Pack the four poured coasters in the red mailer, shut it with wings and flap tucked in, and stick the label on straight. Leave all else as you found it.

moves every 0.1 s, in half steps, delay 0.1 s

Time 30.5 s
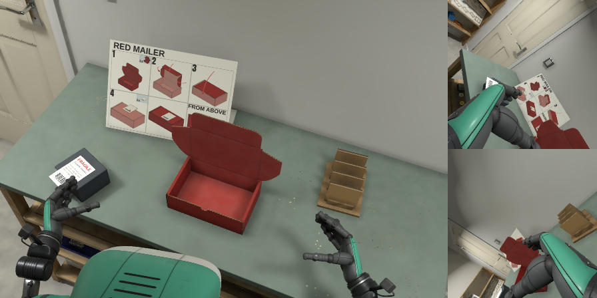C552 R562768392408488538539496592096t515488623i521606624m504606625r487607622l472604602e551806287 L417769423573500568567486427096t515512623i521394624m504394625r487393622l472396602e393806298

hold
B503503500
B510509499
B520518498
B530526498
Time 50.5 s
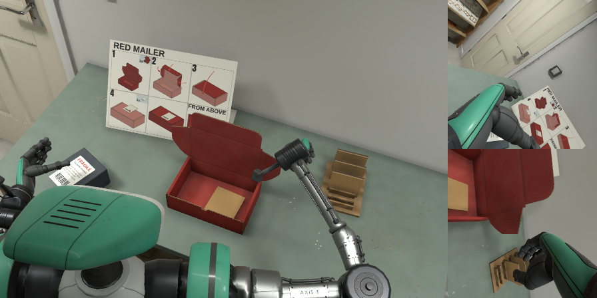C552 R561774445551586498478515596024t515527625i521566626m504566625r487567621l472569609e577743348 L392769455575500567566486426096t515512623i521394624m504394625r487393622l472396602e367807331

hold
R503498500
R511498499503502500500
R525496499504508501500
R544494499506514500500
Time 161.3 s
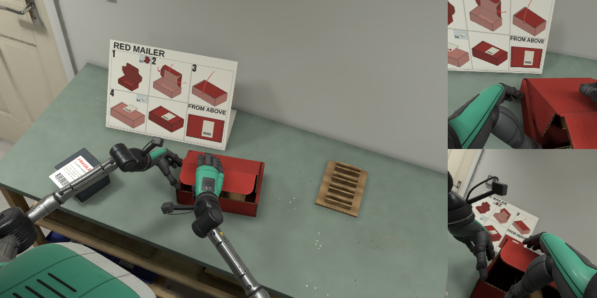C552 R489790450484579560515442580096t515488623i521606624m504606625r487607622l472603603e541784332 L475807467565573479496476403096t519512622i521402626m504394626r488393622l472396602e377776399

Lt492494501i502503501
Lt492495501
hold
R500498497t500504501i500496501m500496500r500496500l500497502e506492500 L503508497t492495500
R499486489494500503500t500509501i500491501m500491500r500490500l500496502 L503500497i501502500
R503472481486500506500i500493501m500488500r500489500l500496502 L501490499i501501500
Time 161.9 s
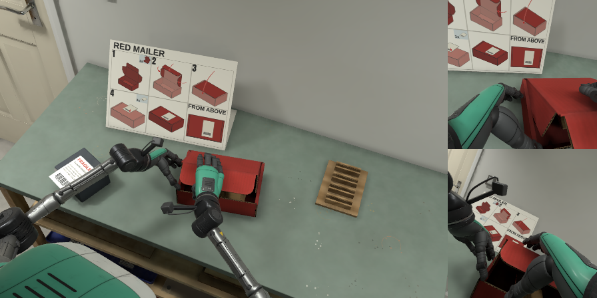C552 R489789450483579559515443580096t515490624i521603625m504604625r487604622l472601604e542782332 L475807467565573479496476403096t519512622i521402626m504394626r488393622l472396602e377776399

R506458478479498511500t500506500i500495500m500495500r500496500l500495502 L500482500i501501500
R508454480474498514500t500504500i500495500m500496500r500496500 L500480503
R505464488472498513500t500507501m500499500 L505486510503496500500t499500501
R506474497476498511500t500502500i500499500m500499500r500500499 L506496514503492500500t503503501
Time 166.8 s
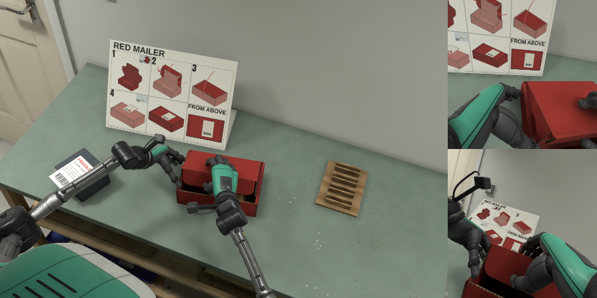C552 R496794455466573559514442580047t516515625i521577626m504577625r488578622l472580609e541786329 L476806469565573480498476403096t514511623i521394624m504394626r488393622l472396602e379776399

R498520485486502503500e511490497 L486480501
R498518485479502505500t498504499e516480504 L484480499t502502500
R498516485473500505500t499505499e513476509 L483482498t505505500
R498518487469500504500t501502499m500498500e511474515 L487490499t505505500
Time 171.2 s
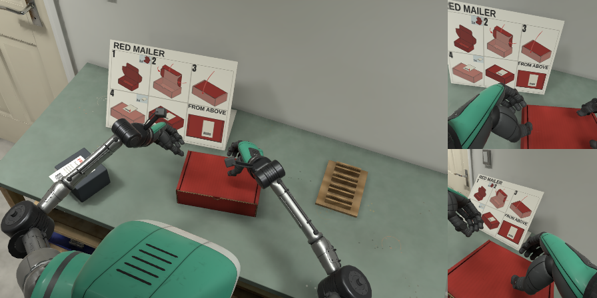C552 R514792466457588521504479598046t514516624i521577626m504577625r487578622l472580609e579774362 L477788479566574490511477403032t515477625i521430625m504429625r488429622l472427610e390769398

B514481511
B507491505
hold
hold
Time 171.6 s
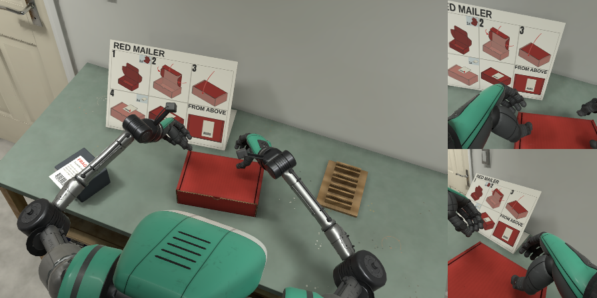C552 R519792471456588519501479598046t514516624i521577626m504577625r487578622l472580609e588774370 L482788483567574492514477404032t515477625i521430625m504429625r488429622l472427610e398768400

hold
hold
hold
hold
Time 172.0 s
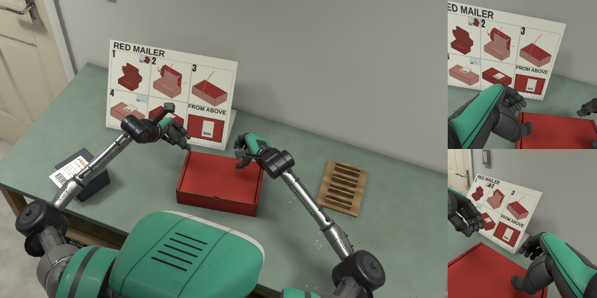C552 R518792471456588519501479598046t514516624i521577626m504577625r487578622l472580609e587774370 L481787483567574493514477404032t515477625i521430625m504429625r488429622l472427610e398769400

hold
R500494494494500500500 L484500494504502501500
R501490487487498502500 L467502486511506502500
R500484479479496505500 L442504477520510505500
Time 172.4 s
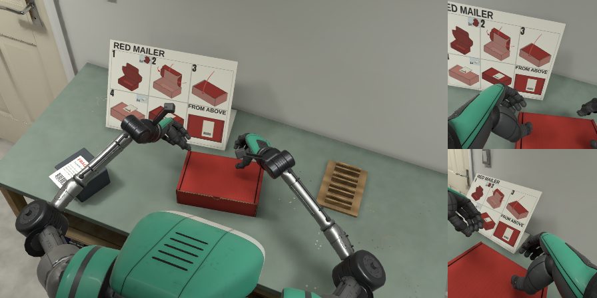C552 R518791471456588518501481598046t514516624i521577626m504577625r487578622l472580609e588774370 L480788482566574493514479403032t515477625i521430625m504429625r488429622l472427610e397768399

R502480472471496506500 L424506471527512506500
R500474467466494507500 L425506472527512506500
R498472463464492507500 L439504477520510505500
R501474463461494507500 L450504481517510505500
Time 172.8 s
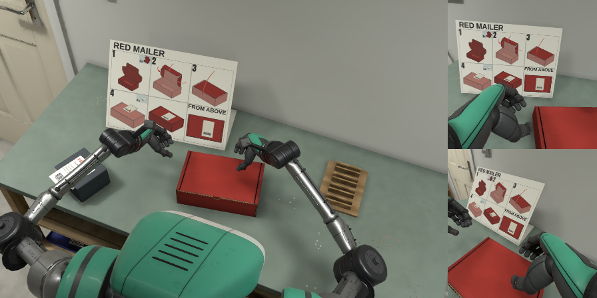C552 R518787463452588496498503600046t514516624i521577626m504577625r487578622l472580609e587769373 L465789477562578503506499400032t515477625i521430625m504429625r488429622l472427610e380764385

R503474464461494507500 L452504481517508505500
R503474464461494507500 L450504481517508505500
R500474465464492507500 L450504481516508504500
R500478465465492506500 L450504481517508502500
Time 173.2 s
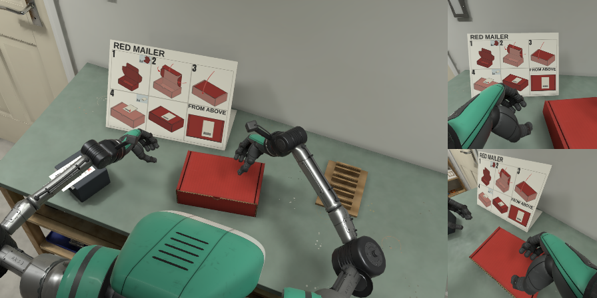C552 R519781455448580470492531595046t514516624i521577626m504577625r487578622l472580609e585764377 L454790473560580509500512401032t515477625i521430625m504429625r488429622l472427610e372755375

R500480467468494506500 L450504481519508503500
R500484476473496505500 L451504480517510505500
R501488484483498504500 L451504480516510504500
R501494493492498500500 L452504481516508504500
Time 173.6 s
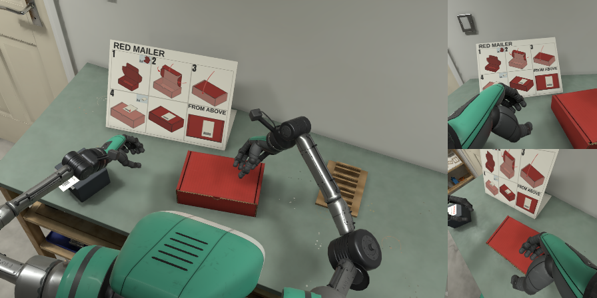C552 R519778449447571453488548587046t514516624i521577626m504577625r487578622l472580609e584762379 L445791470558580516495523403032t515477625i521430625m504429625r488429622l472427610e368745369

L457504482516508504500
L462504485513508504500
L465502487511506502500
L467500489511504502500
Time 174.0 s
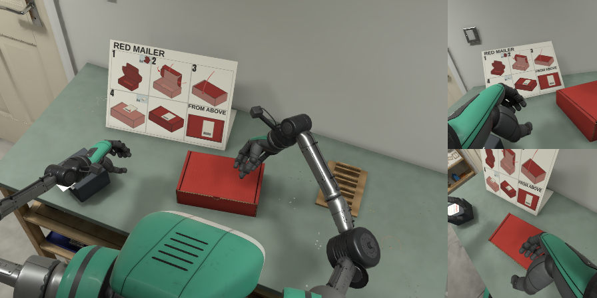C552 R519777448447569450487552585046t514516624i521577626m504577625r487578622l472580609e583762380 L434792466557579522488534407032t515477625i521430625m504429625r488429622l472427610e366736362

L465502487513506504500
L462504485513508504500
L461502483514508502500
L460504482516506504500
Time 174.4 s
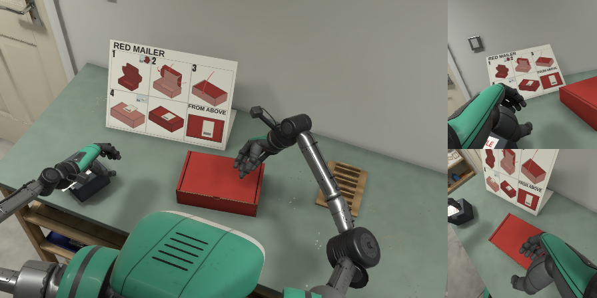C552 R519777448447569450487551585046t514516624i521577626m504577625r487578622l472580609e583762380 L426792464556579527483542411032t515477625i521430625m504429625r488429622l472427610e365739355

L458504484517508502500
L457504482517508502500
L454506482517508505500
L452506481517508505500
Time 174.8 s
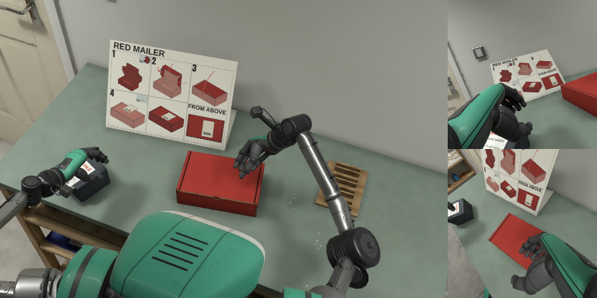C552 R519777448447569450487551585046t514516624i521577626m504577625r487578622l472580609e583762380 L417793460555576534478553418032t515477625i521430625m504429625r488429622l472427610e364748346

L451504482519510503500e507548466
L450504481519510503500e510552466
L450506481519508503500e513552471
L451506482517508505500e514550475
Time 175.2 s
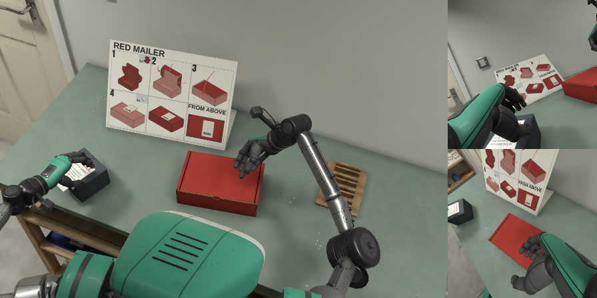C552 R519777448447569450487551585046t514516624i521577626m504577625r487578622l472580609e583762380 L408794457555574540472561426032t515477625i521430625m504429625r488429622l472427610e366756340

L451504482517508505500e516548479
L451506482517508505500e518548484
L450506481519508503500e519548491
L437506477523510505500e525558499
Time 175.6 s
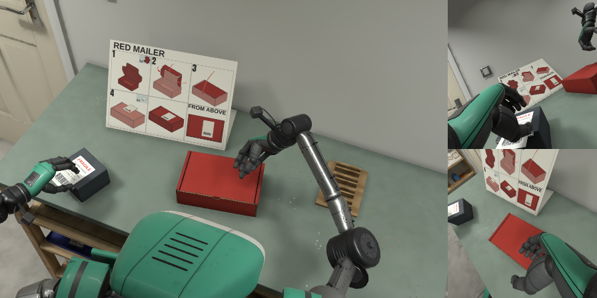C552 R519777448447569450487551585046t514516624i521577626m504577625r487578622l472580609e583762380 L397795453554570546465569436032t515477625i521430625m504429625r488429622l472427610e369766336

L422508472527512506500e527560509
L430508476524512506500e519542518
L450506484517508505500
L473502491509504502500
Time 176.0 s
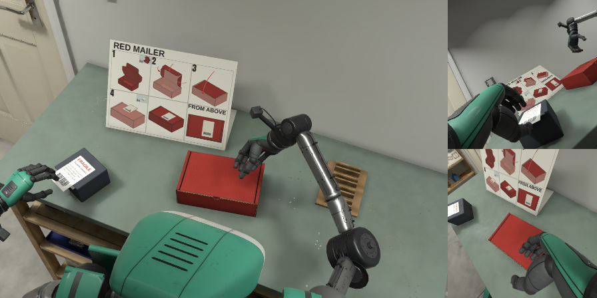C552 R519777448447569450487551585046t514516624i521577626m504577625r487578622l472580609e583762380 L381796448556563555457578454032t515477625i521429625m504429625r488429622l472427610e374778338

hold
hold
L500498500
hold
hold
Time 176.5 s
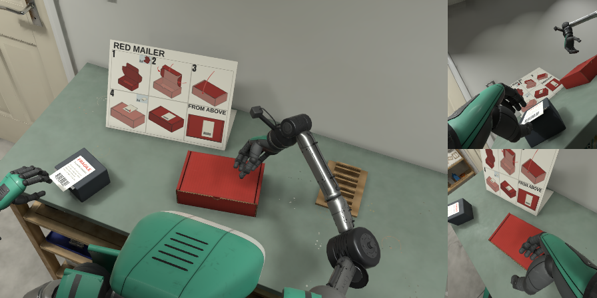C552 R519777448447569450487551585046t514516624i521577626m504577625r487578622l472580609e583762380 L379796447556562555456579456032t515477625i521429625m504429625r488429622l472427610e374778338

hold
R500500500 L499500501
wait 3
Rt503501500i500502500
Rt523511500i501514499m500509502r500503500
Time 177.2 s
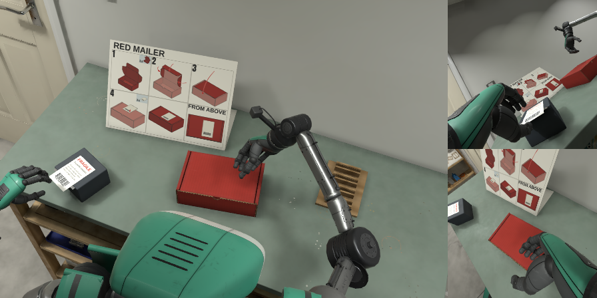C552 R519777448447569450487551585046t514516624i521577626m504577625r487578622l472580609e583762380 L379797447556562555456579456032t515477625i521429625m504429625r488429622l472427610e374778338

Rt546534490i503538492m500528503r499515501l498506499
Rt550554473i504550483m500552494r497543493l494518495
Rt528566458i504547475m500561479r496557480l490532485
Rt495558459m501544476r496546477l491532481
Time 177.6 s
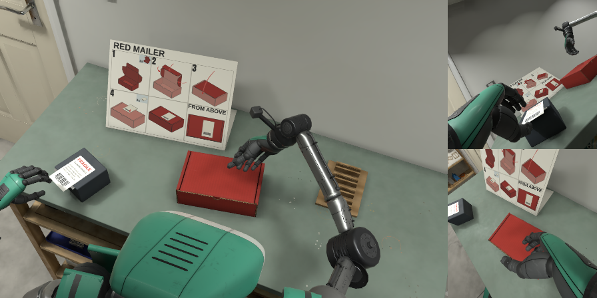C552 R519777448447569450487551585049t568557608i524623615m504619625r485608620l468593606e583762380 L379796447556562555456579456032t515477625i521429625m504429625r488429622l472427610e374778338

Rt485535474i502512489m501521483l494522483
Rt486515490i501505494m500507492r499509491l498510491
Rt494505498l499505495
Rr500502498 L502502504
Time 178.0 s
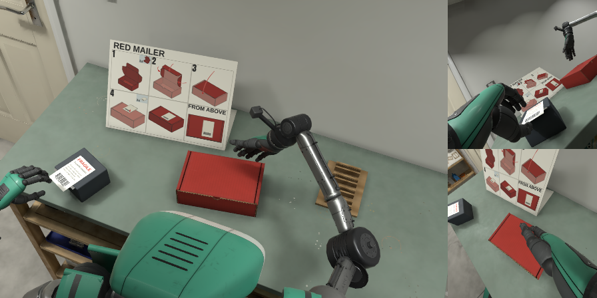C552 R519777448447569450487551585028t558603575i527642598m504650607r482644598l461621587e583762380 L379797447556562555456579456032t515477625i521430625m504429625r488429622l472427610e374778338

Rm500503496 L508510515
Rt501500500m500500499 L513518528500498500500
L520524537500496500500
Rt502500500m500500499 L524522539
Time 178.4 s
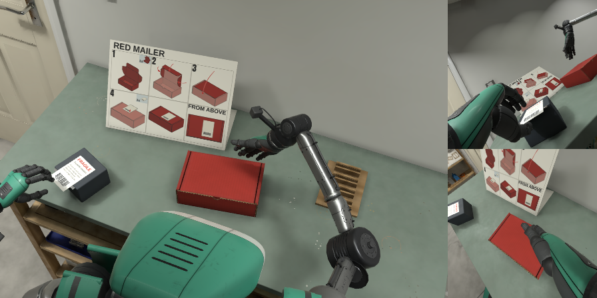C552 R519777448447569450487551585028t557603575i527643597m504649607r482645597l460623585e583762380 L381799452555562556457579456032t515477625i521430625m504429625r488429622l472427610e375779342

Rm500505494 L524514533
Rm500505494 L522506526
Rt499501500 L519502518e515522511
Rt498501500 L513500512e519528509
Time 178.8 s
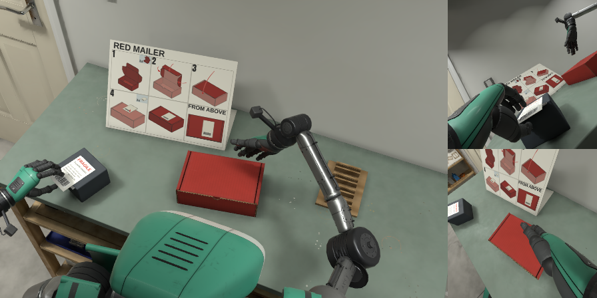C552 R519777448447569450487551585029t559603574i527643597m504650607r482645597l460623585e583762380 L385802458555562556457579455032t515477625i521430625m504429625r488429622l472427610e375780346

Rt497501500
hold
hold
Lt500495500i500503501m500504500r500505500l500504500
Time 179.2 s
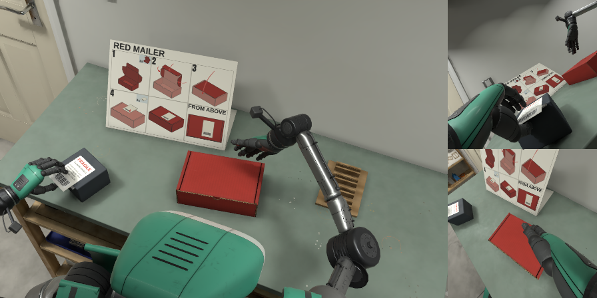C552 R519777448447569450487551585028t556604574i527643597m504650607r482645597l460623585e583762380 L387802459555562556457579455032t515477625i521429625m504429625r488429622l472427610e378784347

Lt500494500m500505500r500506500
Li500504500m500505500r500506500l500505500
Lt500495500i500507500m500505500r500506500l500505500
Lt500496500m500505500r500506500l500506500
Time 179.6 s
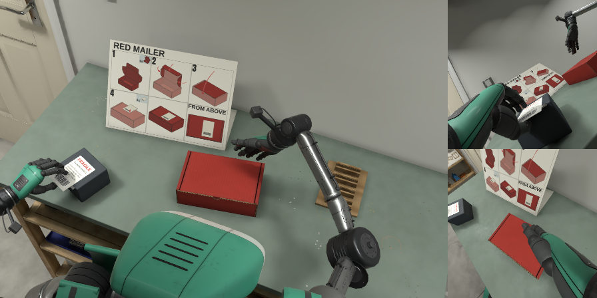C552 R519777448447569450487551585028t555604574i527643597m504650607r482645597l460623585e583762380 L387802459555562556457579455023t515471625i521432626m504434625r488435622l472431610e378784347

Lt500496500i500506500m500505500r500506500l500506500
Lt500495500i500507500m500505500r500506500l500506500
Lt500495500i500507500m500505500r500506500l500506500
Lt500495500i500507500m500505500r500506499l500506500
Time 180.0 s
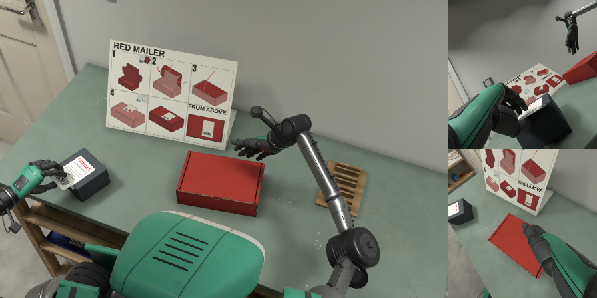C552 R519777448447569450487551585028t555604574i527643597m504650607r482645597l460623585e583762380 L386802459555562556457579455009t515466625i521442626m504441625r488443622l472440610e378784347

Lt500495500i500507500m500505500r500505499l500506500
Lt500500499m500505500
Lt500497499m500501500r500501500l501505499
Lt501492497i500505498m500500499
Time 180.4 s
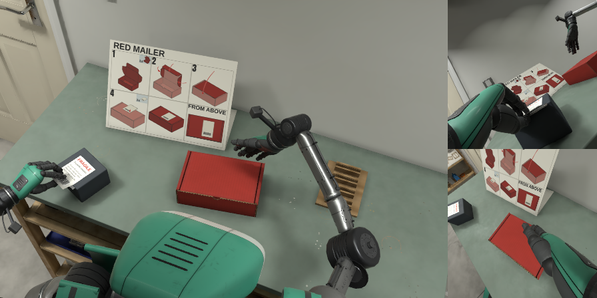C552 R519777448447569450487551585028t555604574i527643597m504650607r482645597l460623585e583762380 L386802459555562556457579455002t515464625i521447626m504446626r488448622l472446610e378784347

Lt501489497
L500498500m500501499r500501500l500502500
L500492500t500492498i499506498r500502499
L500480500t500493498
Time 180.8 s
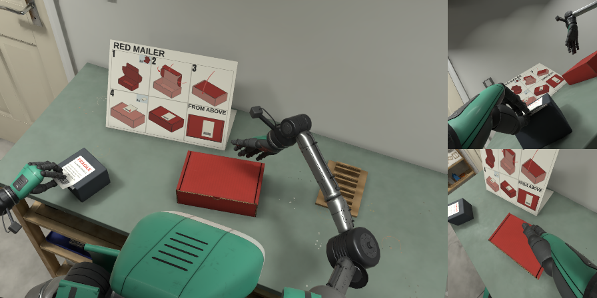C552 R519777448447569450487551585028t555604574i527643597m504650607r482645597l460623585e583762380 L386802459555562556457579455000t515461624i522447626m504446625r488448622l473450609e378784347

L500464497
L495450493t501493498i499506498m500501500
L487440488t501493497i499506497m500502499
L484432485t501492497i500506497
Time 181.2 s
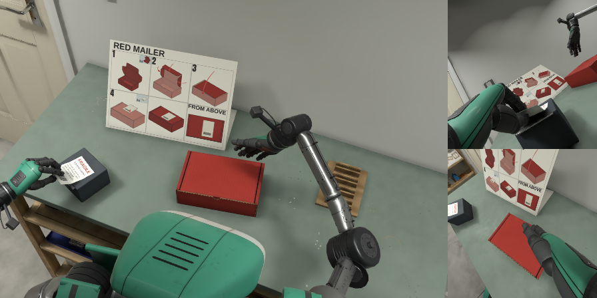C552 R519777448447569450487551585028t555604574i527643597m504650607r482645597l460623585e583762380 L386794458555562556457579455000t515459624i521449626m504446625r488450621l472451609e375780345

L485428484t501491497i500507497m501504498
L487434485
L488452489
L493470493500500500500t501495499i499505499m500502499r500499500
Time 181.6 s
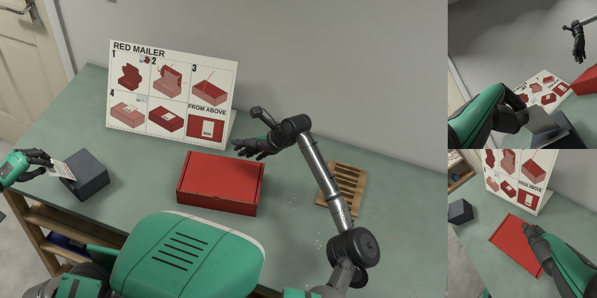C552 R519777448447569450487551585028t555604574i527643597m504650607r482645597l460623585e583762380 L383781455555562556457579455000t515459624i521449625m504446625r488450621l472451609e373777343

hold
L499496499i499505498
Lt501494498
hold
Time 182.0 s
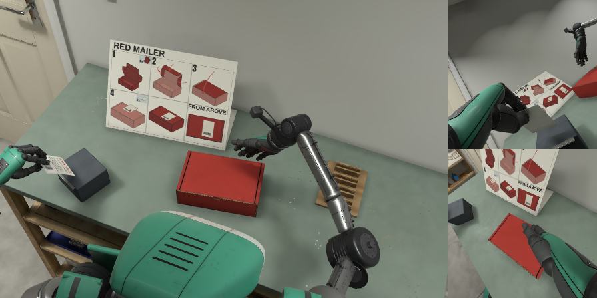C552 R519777448447569450487551585028t555604574i527643597m504650607r482645597l460623585e583762380 L382777455555562556457579455000t515460624i521449626m504446625r488449621l472451609e373776342

L506498500500498500500t501496499i500503499
L521496503501496499500t500499500i500501500m500501500
L544490505501494499500t500501500i500499500m500499500r500499500l500499500
L573484509503490497500t500502500m500498500r500498500l500498500
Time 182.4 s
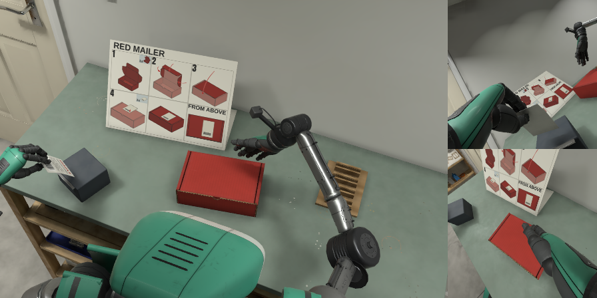C552 R519777448447569450487551585028t555604574i527643597m504650607r482645597l460623585e583762380 L385777455554561558459579455000t515460624i521448626m504446625r488449621l472451609e374777340

L594478513504486496500t500503500i500498500m500497500r500497500l500497500
L605478515503482494500t500503500i500497500m500497500r500497500l500497500
L610476513503482494500t500508500i500490500m500494500r500492500l500491500
L611478512504482493500t500508500i500492500r500493501
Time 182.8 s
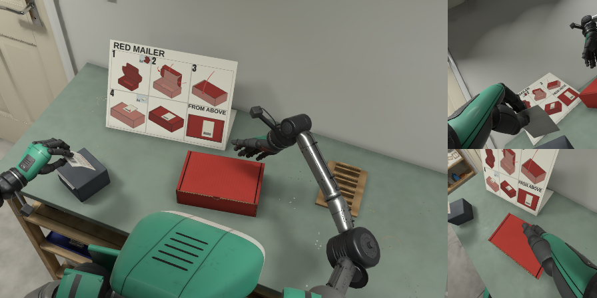C552 R519777448447569450487551585028t555604574i527643597m504650607r482645597l460623585e583762380 L405773459549559564466581452004t515463624i521446626m504443625r488445621l472447609e375778336

L612482510505482494500t500508500r500494501l500493500
L614490506504484496500l500494500
L612498499504484496500
L612506493504484496500
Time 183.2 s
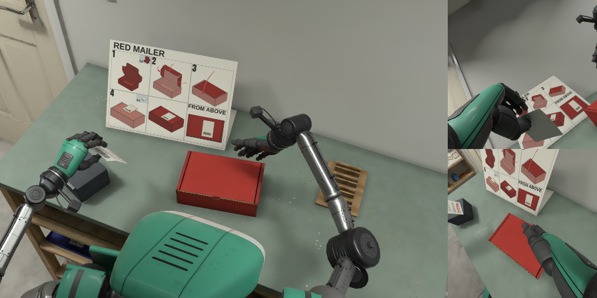C552 R519777448447569450487551585028t555604574i527643597m504650607r482645597l460623585e583762380 L428770461543556571475583450018t515472624i521439626m504439625r488438622l472438609e370769339

L613510489503484494500t500499500
L611514488503484494500e484400615
L610516489504484496500t500498500
R501500501 L609514491503484497500e542392674
